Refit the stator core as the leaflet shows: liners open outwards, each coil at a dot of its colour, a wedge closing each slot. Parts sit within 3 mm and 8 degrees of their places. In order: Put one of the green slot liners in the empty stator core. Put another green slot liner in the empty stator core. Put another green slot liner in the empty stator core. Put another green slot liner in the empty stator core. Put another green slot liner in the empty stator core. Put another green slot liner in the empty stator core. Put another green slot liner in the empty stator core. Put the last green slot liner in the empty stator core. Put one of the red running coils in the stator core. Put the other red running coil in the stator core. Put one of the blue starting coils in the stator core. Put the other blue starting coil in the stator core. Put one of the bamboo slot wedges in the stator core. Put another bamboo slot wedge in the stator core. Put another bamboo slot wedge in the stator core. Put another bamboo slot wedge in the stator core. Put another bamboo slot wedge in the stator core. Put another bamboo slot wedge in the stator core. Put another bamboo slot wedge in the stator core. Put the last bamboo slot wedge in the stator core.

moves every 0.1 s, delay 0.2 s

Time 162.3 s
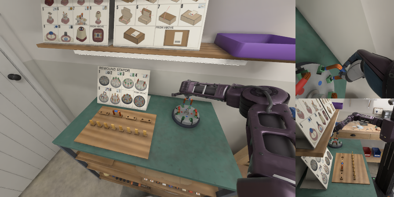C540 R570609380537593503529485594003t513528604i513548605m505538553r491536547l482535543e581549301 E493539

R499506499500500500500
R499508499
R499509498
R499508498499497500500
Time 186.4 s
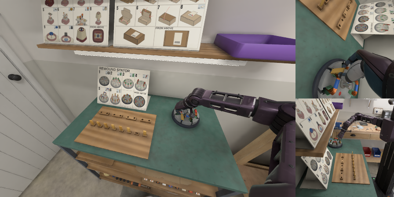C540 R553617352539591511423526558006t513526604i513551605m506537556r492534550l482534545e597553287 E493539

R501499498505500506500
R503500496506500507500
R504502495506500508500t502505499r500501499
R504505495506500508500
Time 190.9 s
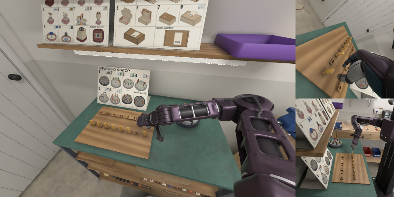C540 R495615328507594533402500522013t513522604i513557605m505536562r492533555l482533550e579558303 E493539

R499521499
R499519499
R499515499
R499511499
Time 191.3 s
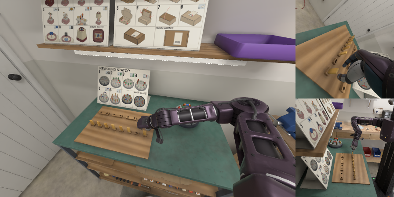C540 R495620328507594533402500522013t513522604i513557605m505536562r492533555l482533550e579562303 E493539

R499506499
hold
hold
hold
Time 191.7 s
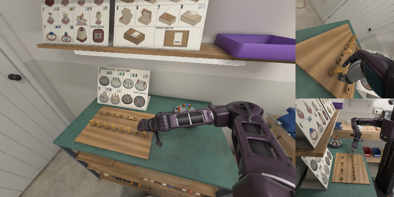C540 R495625328507594533402500522013t513522604i513557605m505536562r492533555l482533550e578565303 E493539

hold
Rt500505500i500495500
hold
Ri500495500
Rt500503499i500496499m500500499
Rt500506498i500493498m500500498r500500498l500500498
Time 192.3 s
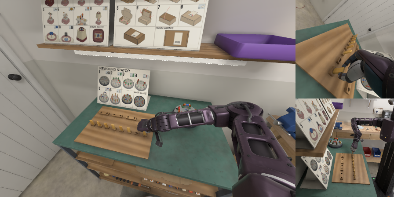C540 R495625328507594533402500522007t513525604i513553606m505536562r492533555l482533550e578565303 E493539

Rm500500497
R499496499m500500497r500500497l500500498
R499489499m500500497l500500498
R499478499m500500497r500500498
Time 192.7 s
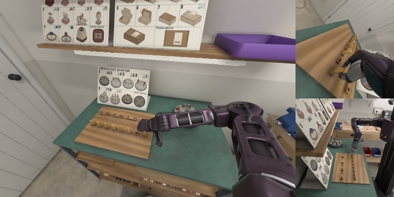C540 R495625328507594533402500522005t513526604i513552605m505536560r492533554l482533548e578565303 E493539

R499468499r500501498l500501498
R504465503500504499500e504475499
R513468510499510497500
R521477516499515497500
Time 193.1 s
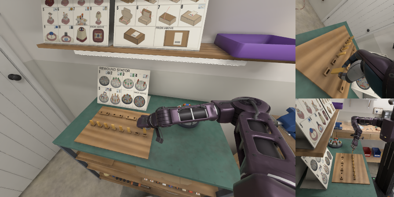C540 R495616328507594533403500522005t513526604i513552605m505537557r492534551l482534546e579560303 E493539

R525487520499518496500m500501499r500501499
R526493521498520496500
R526496521498520496500
R526497521498519496500
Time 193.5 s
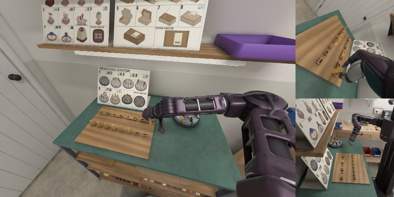C540 R504608335518594529410505543005t513526604i513552605m505537556r492535550l482534545e582553301 E493539

R527497521498519496500e504494497
R527497521497519496500e502492498
R527497521497519496500
R526497521497519497500
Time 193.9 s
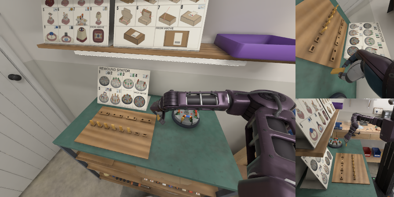C540 R516607343530594519425511565006t513526604i513552605m505538556r492535550l482534545e584551300 E493539

R526497521498519497500
R527497521498519497500
R527497521497519497500e495495503
R527497522496519498500e494489503
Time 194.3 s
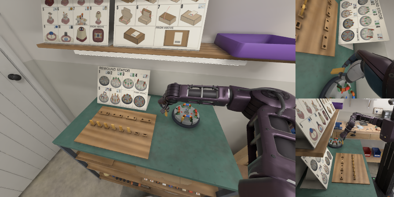C540 R528605352537593505446516583006t513526604i513552605m505538556r492535550l482534545e584549300 E493539

R527498521496519498500e492488504
R526500521497519498500e490490505
R526506520497518498500e490494505
R520511515498514499500
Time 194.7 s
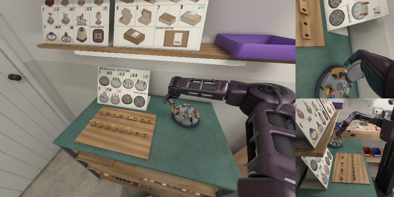C540 R539605360538592489471523593006t513526604i513552605m505538556r492535550l482534545e581546301 E493539

R511516508499508499500
R503515502
R500508499
hold
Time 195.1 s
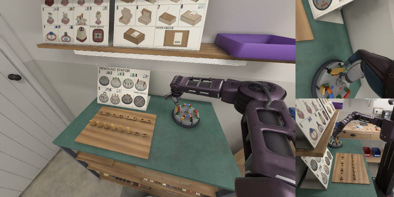C540 R546610366537591480487526596006t513526604i513552605m505538556r492535550l482534545e578546303 E493539

hold
hold
hold
R499501498501501501500
R499503497502502502500
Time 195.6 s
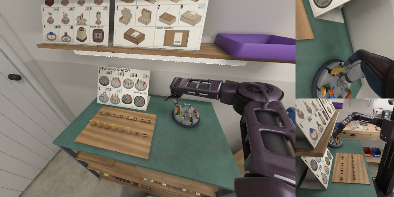C540 R546611366537591481487526596006t513526604i513552605m505538556r492535550l482534545e578547303 E493539

R500505498
R500506499
R502507499
R503508499
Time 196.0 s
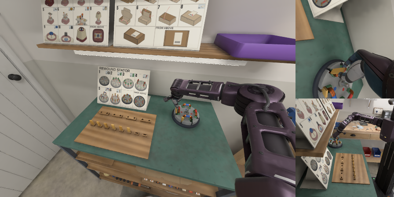C540 R546613365535592481488524596006t513526604i513552605m505538556r492535550l482534545e578548303 E493539

R503507499
R501505499
R499503501
R499501503
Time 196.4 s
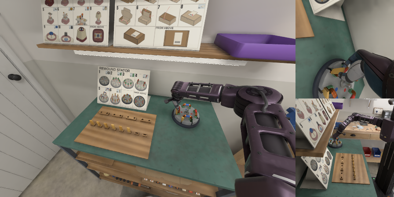C540 R548616365535592481488524596006t513526604i513552605m505538556r492535550l482534545e579550303 E493539

R499499501504500500500
R500499496508500501500
R500501493510500501500
R500502493510500501500
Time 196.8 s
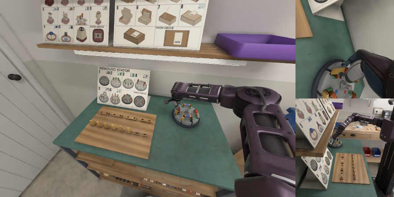C540 R548617366535592484488521597006t513526604i513552605m505538556r492535550l482534545e579551303 E493539

R499504493510500501500
R499506493509500502500
R500508493508500501500
R500508494507500501500e508504494
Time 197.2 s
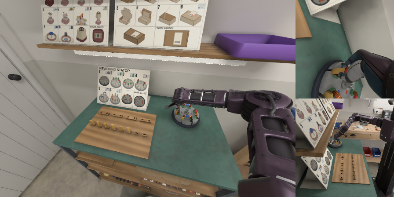C540 R548618364534594498488507599006t512526604i513552605m505538556r492535550l482534545e584552300 E493539

R499507495505500501500e504502497
R499507497
hold
R499502499
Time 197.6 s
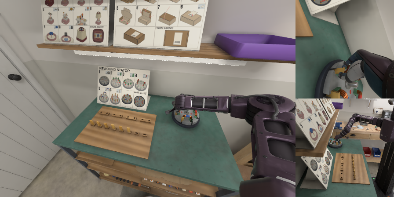C540 R548622363532595506488498599006t512526604i513552605m505538556r492535550l482534545e586554298 E493539

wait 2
Rt501504500i501496499
Rt500501500i500499500
Rt500499500i500501500
Rt500497500i500503500
Rt500496500i500503500
hold
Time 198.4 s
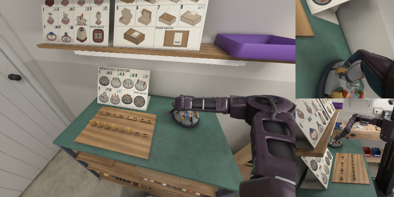C540 R548623362532595506488498599007t512526604i513553606m505538556r492535550l482534545e586555298 E493539

Rt500499500i499503500m500499502r500500502l500500501
Rt501499500i500502500m500499503r500498503l500499502
R499498500m500499503l500498503
R499492500t500499500m500499503r500499503
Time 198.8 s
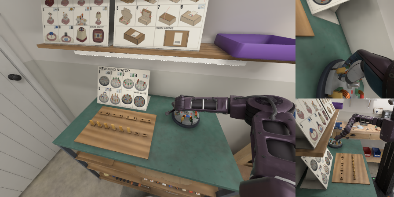C540 R548623362532595506488498599012t512522604i513556606m505537556r492535550l482534545e586555298 E493539

R497484499500499500500r500500503l500500501
R488477496500496500500m500500502r500500502l501500501
R476475493500492500500
R461482489500487499500m500501501l500500501
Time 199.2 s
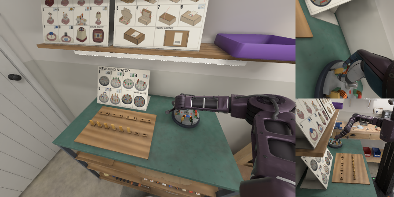C540 R548620362532595506487498599012t513521604i513557606m505536560r492533554l482532548e587553298 E493539

R451490487500483499500m500501501e484492511
R445497486500481499500e479494514
R445500486500481500500m500500501l500501501e478497514
R444500486499481500500e474500515
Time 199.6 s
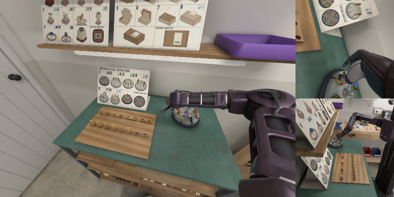C540 R533613359531594511471498596013t512521604i513557606m505536561r492533555l482532549e583550300 E493539

R445500486499481500500e474501514
R444501485500481500500e471501514
R444501485500481500500e469498513
R444500485500481500500
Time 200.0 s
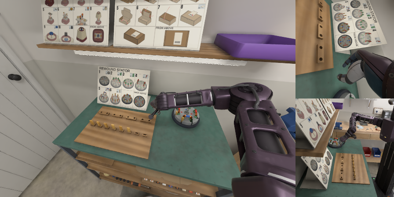C540 R511613354528594518446499584013t512521604i513557606m505536562r492533555l482533550e573549306 E493539

R445500486500481500500
R446500485500481500500
R446500485500481500500e463501508
R445500485500481500500e462499506
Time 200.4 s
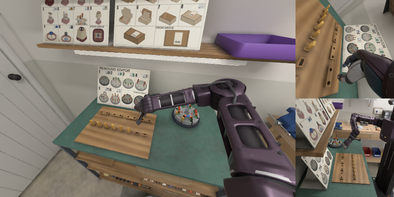C540 R488613349523594525426500567013t512521604i513557606m505536562r492533555l482533550e559549312 E493539

R445501486500480500500e461500504
R446501486500481500500e461502502
R447501486500482501500e461501500
R456503488501485501500
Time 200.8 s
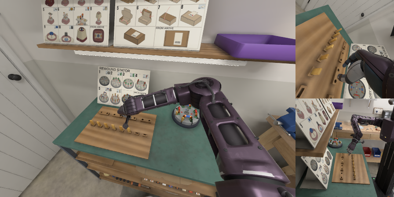C540 R466613343516594530410501544013t512521604i513557606m505536562r492533555l482533550e544549314 E493539

R467504491501488500500
R483503495
R494501498500498501500
hold
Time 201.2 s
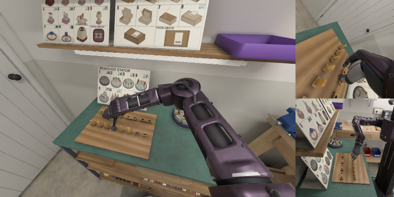C540 R448615339509594533403501524013t512521604i513557606m505536562r492533555l482533550e530550314 E493539

hold
hold
hold
hold
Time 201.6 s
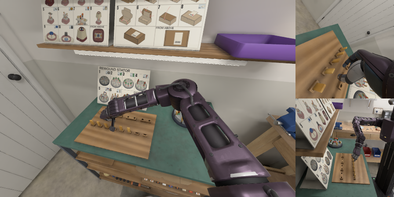C540 R446615339507594533402500522013t512521604i513557606m505536562r492533555l482533550e529550314 E493539

hold
R500500499
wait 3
R500509498
R500517497
R500520497
R499518498
